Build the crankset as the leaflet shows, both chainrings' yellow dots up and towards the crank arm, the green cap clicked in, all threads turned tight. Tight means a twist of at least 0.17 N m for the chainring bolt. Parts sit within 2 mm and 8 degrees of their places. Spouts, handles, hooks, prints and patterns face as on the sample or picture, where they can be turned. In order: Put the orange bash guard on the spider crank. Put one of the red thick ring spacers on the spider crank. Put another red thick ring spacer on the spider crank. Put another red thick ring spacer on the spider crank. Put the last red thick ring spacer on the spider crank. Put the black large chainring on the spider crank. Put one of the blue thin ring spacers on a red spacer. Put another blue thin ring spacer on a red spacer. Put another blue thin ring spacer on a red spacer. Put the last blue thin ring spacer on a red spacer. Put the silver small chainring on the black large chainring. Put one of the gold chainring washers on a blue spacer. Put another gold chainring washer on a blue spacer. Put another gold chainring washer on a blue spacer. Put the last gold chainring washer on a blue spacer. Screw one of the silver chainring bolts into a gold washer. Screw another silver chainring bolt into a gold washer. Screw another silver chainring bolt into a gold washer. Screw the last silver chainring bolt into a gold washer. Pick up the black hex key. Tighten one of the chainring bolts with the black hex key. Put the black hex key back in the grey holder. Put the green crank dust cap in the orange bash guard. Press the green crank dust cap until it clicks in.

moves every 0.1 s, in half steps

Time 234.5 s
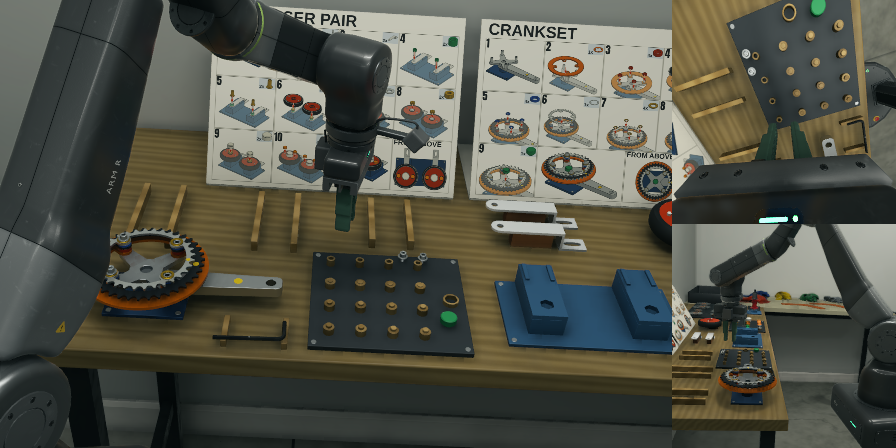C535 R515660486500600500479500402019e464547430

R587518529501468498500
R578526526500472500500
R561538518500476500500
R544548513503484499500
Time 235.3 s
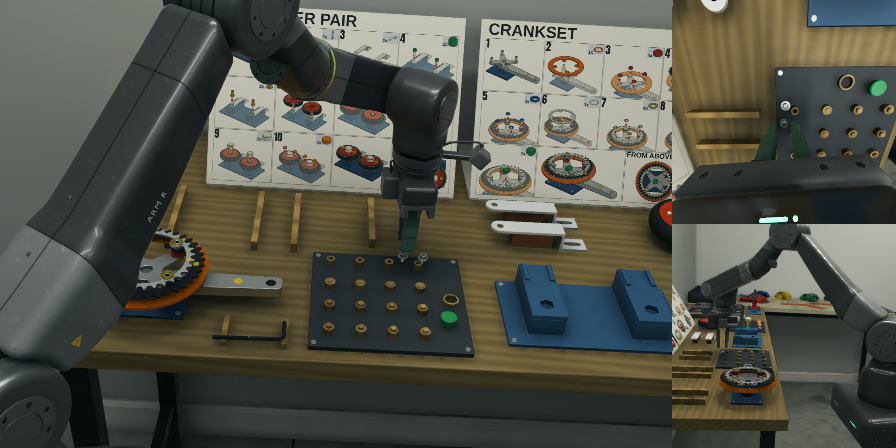C535 R536673492500600500506500400019e479563440

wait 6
R497498497
hold
hold
hold
R499506497
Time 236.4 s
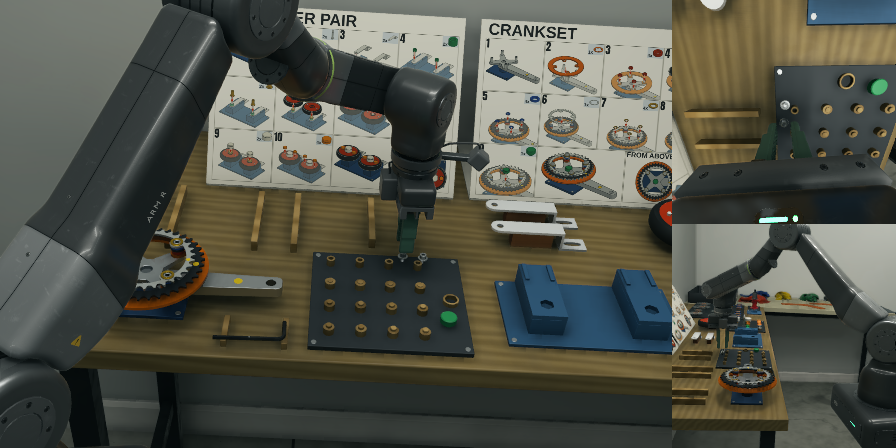C535 R536673492500600500505500400019e479563440

R497516497
R497520497
R496516499
R498508499
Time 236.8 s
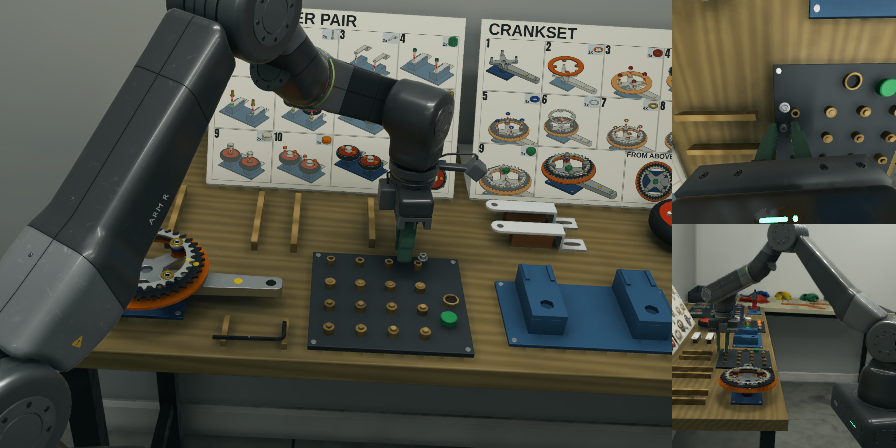C535 R535678492500600500505500400019e479565441

hold
R499498497
R499498497500500500481
hold
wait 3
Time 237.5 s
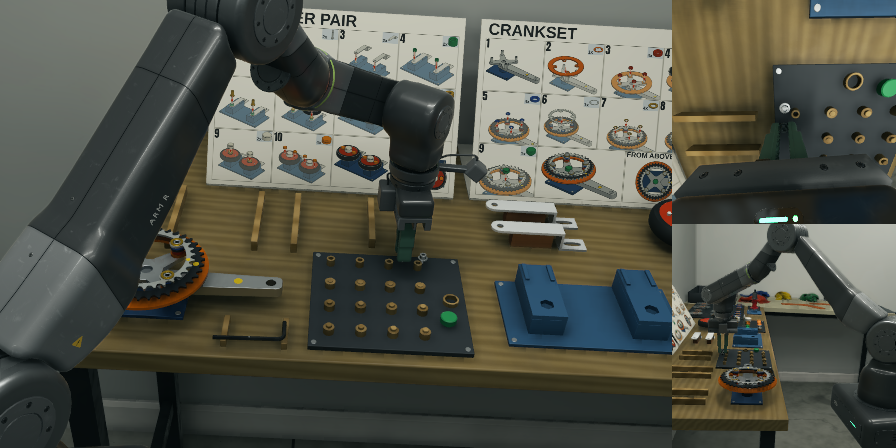C535 R536678492500600500505500400009e479565441

hold
R498496499
R498484499
R495470496
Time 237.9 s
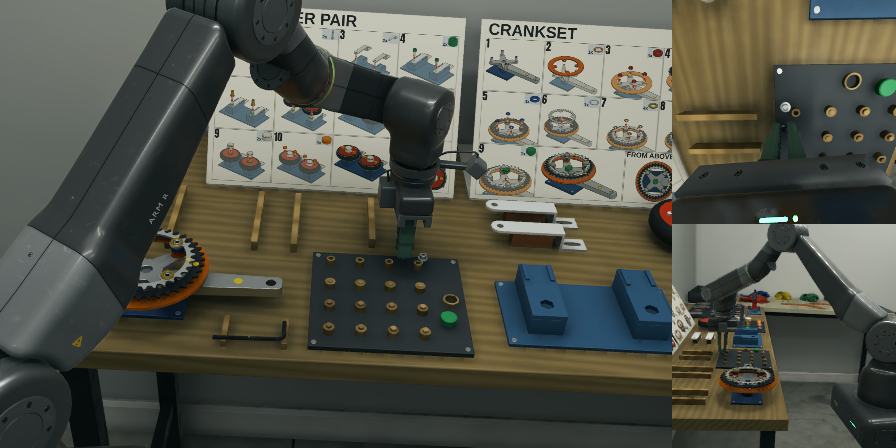C535 R536677492500600500505500400009e479565441

R485450495500492500500
R473436493500484500500
R459438491500476500500
R447452489500468500500
